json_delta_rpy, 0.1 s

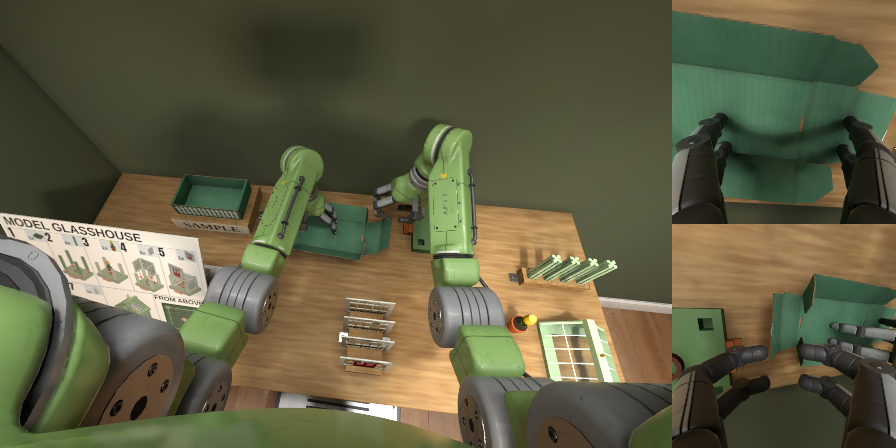R 531 -73 885, -3 28 -96, -8 96 28, 30, tips 18 -23 131, 18 23 131, -18 23 131, -18 -23 130. L 524 143 794, 0 0 -100, -7 100 0, 126, tips 19 74 147, 18 -71 148, -18 -72 147, -18 73 147. Base. Head 8 60. Camera 96 9 1562, 49 7 -87, 14 -99 0

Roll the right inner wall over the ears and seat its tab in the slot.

{"right": {"position": {"x": 2.6, "y": -0.4, "z": 0.0}}, "left": {"position": {"x": 2.4, "y": -0.4, "z": -0.1}, "grip": 0.91, "thumb": {"thumb_x": -0.7, "thumb_y": 1.0, "thumb_z": 0.0}, "middle": {"middle_x": 0.0, "middle_y": -0.9, "middle_z": -0.1}, "ring": {"ring_x": 0.0, "ring_y": 0.5, "ring_z": -0.9}}}
